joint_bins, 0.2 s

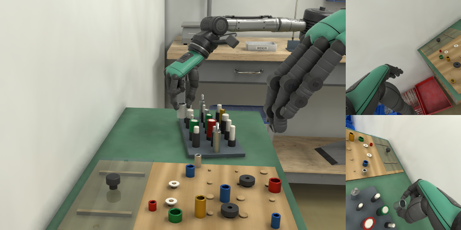R joints 127 69 -111 96 103 -54 -9, 590 -306 928, 0 -1 -100, 85 53 0, 10, tips 15 30 124, 16 64 125, 6 45 63, -10 42 57, -21 41 51. L joints 108 79 -52 122 88 -99 41, 440 295 1095, 0 1 -100, -100 1 0, 96, tips 15 12 123, 21 -106 124, 4 -106 125, -13 -107 122, -28 -104 102. Torso joints 161. Base. Camera 603 702 1227, 1 -95 -31, -100 -1 1

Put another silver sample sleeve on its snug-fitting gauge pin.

130 142 132 117 137 117 103 0 128 128 128 128 128 128 128 128 128 128 128 128 128 129 127 128 128 128 128 128 128 128 255 128 128 128 128 128 128 128 128 128 128 128 128 128 128 128 128 128 128 128
